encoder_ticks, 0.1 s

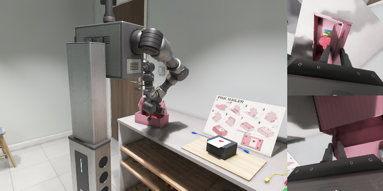R joints 69 3 -147 101 -17 -98 165, 487 -111 120, 92 2 -39, -1 100 2, 16. L joints 87 -2 -120 85 -59 -8 89, 513 23 172, 14 0 -99, 99 4 14, 31. Torso joints 924. Base. Camera -690 -746 542, 80 55 -22, 57 -82 2
2828,2081,374,3195,1850,936,3927,16,3035,2030,681,3013,1373,1951,3063,31,924,0,0,2048

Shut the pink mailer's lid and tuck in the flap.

2816,2097,393,3254,1851,875,3904,16,3032,2030,679,3007,1375,1953,3058,31,924,0,0,2048
